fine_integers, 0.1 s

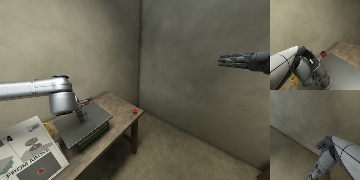R 507 -415 1230, 67 73 -11, 72 -68 -13, 104, tips 9 -10 133, 25 112 135, 7 113 135, -11 113 131. L 582 289 931, 31 3 -95, -77 -58 -27, 55, tips 13 -15 134, 25 -86 135, 6 -86 135, -11 -79 131. Base. Camera 144 -8 1303, 87 -7 -50, -8 -100 0
50722,-41458,122953,-18551,-6689,-15608,10370,876,-995,13308,2491,11223,13493,654,11267,13535,-1140,11307,13135,58185,28919,93120,-26209,13408,-3892,5477,1277,-1510,13389,2535,-8637,13545,628,-8579,13544,-1126,-7853,13125,0,0,0

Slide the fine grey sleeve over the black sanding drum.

50729,-41434,122962,-18549,-6700,-15618,10370,877,-993,13308,2491,11221,13493,655,11266,13535,-1140,11305,13136,58199,28872,94943,-26209,13404,-3898,6547,1177,-910,13389,2435,-9337,13545,628,-9179,13544,-1126,-8853,13125,4,3,1
